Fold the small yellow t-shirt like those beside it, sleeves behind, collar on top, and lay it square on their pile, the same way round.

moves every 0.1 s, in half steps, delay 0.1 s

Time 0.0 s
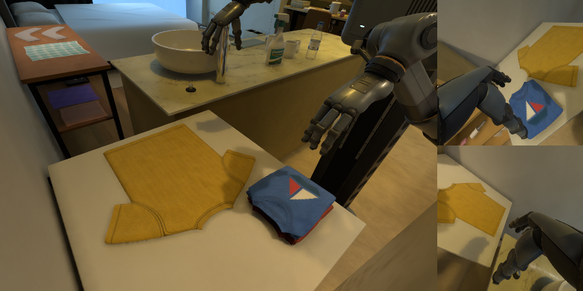C540 R508559443500600501414500448096t517487622i529606624m506607625r482607621e575451502 L565572346500600500586500552096t517513622i529394623m506393625r482393621e656578362

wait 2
R498502496
R496504492500498502500
R495506486498496504500
R493508482498494506500
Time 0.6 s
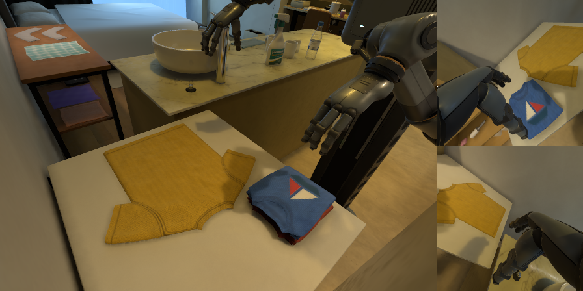C540 R507560442499600501415499447096t517487622i529606624m506607625r482607621e574451502 L565572346500600500586500552096t517513622i529394623m506393625r482393621e656578362

R491508475498494508500e478532525
R492510469496492508500e472542528
R490512463496492508500e468550530
R488512459495492510500e464558530
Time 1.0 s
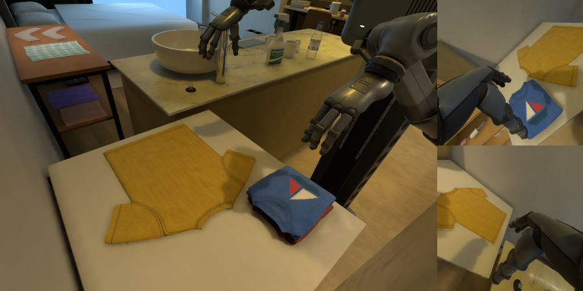C540 R505562436494600498418494443096t517487622i529606624m506607625r482607621e569458507 L565572346500600500586500552096t517513622i529394623m506393625r482393621e656578362

R489512455495494512500e462566530
R489510453495494512500e462574528
R489510449495494512500
R489508447495496512500
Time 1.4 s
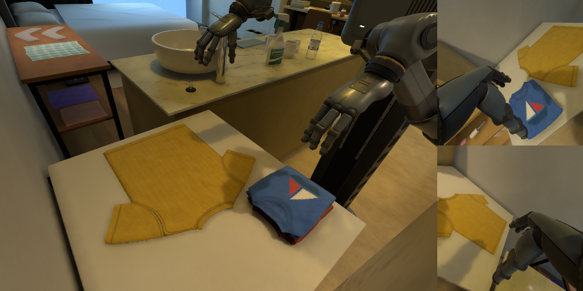C540 R503565426487599494422486439096t517487622i529606623m506607625r482607621e561472513 L565572346500600500586500552096t517513622i529394623m506393625r482393621e656578362

R491506447495498512500
R493504447495498512500
R495504448495500510500e470606500
R497504450498502508500e474614492
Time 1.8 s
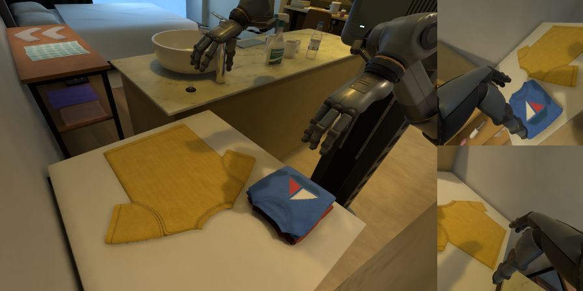C540 R500566415479597491424478438096t517487622i529606623m506607625r482607621e554492517 L565572346500600500586500552096t517513622i529394623m506393625r482393621e656579362

R501504454e481614485
R503504456500504502500e485614475
R507504458e492610467
R510504461500504498500e498608462
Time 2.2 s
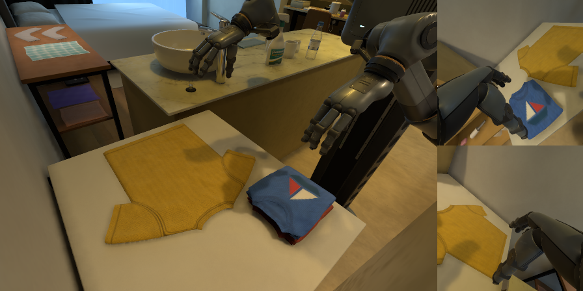C540 R501567405476597491424476440096t517487622i529606623m506607625r482607621e549516514 L565572346500600500586500552096t517513622i529394623m506393625r482393621e656578362

R512504467502504494500e505602456
R516504469504504492500e509596450
R520506471504502492500e513588449
R522506473505500490500e517580447
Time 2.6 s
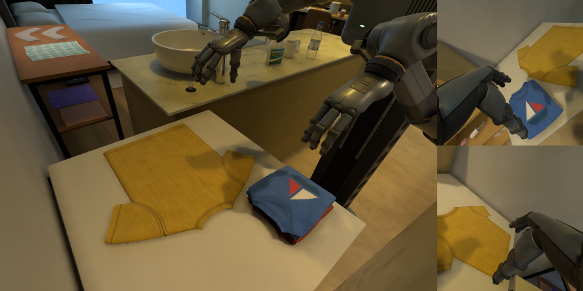C540 R504568398481598494421481442096t517487622i529606623m506607625r482607621e550538505 L565572346500600500586500552096t517513622i529394623m506393625r482393621e656578362

R524506475505500488500e519572445
R523506477505500488500e519562447
R523506481505498488500e521554449
R523504483503498488500e521544453
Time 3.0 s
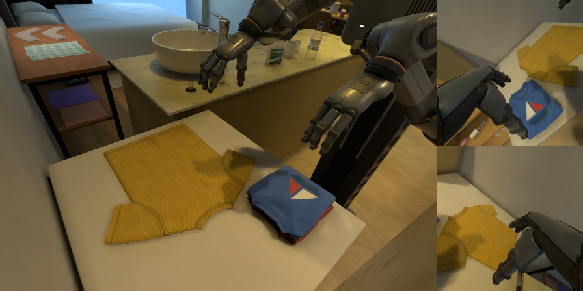C540 R509570393489599497420490441096t517487622i529606623m506607625r482607621e554554493 L565572346500600500586500552096t517513622i529394623m506393625r482393621e656578362

R523504485503498488500e519536459
R521504489505496490500e516530463
R517502491502496492500e516524469
R512500493502498494500e511516477
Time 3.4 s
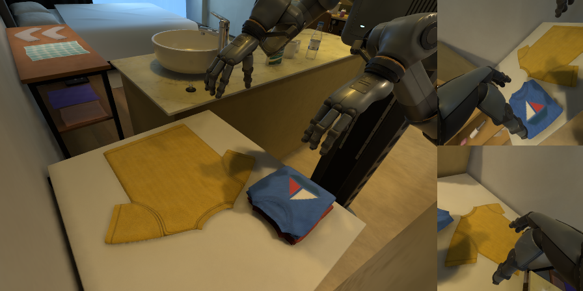C540 R514571390497600499421498438096t517487622i529606623m506607625r482607621e558562484 L565572346500600500586500552096t517513622i529394623m506393625r482393621e656578362

R510502495502498496500e507510484
Re504506492
hold
hold
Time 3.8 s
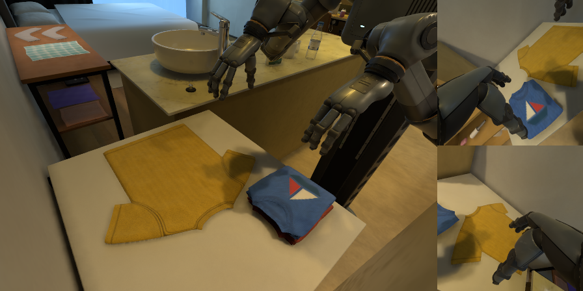C540 R516571389500600500422500437096t517487622i529606623m506607625r482607621e560565480 L565572346500600500586500552096t517513622i529394623m506393625r482393621e656578362

Re504504494
Re521520479
Re538532462
Re545534455
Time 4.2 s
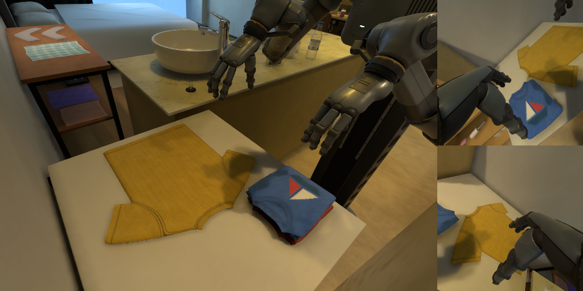C540 R516571389500600500422500437096t517487622i529606623m506607625r482607621e562567478 L565572346500600500586500552096t517513622i529394623m506393625r482393621e656578362

R500500500e547530451
Re545526451
hold
Re511506487
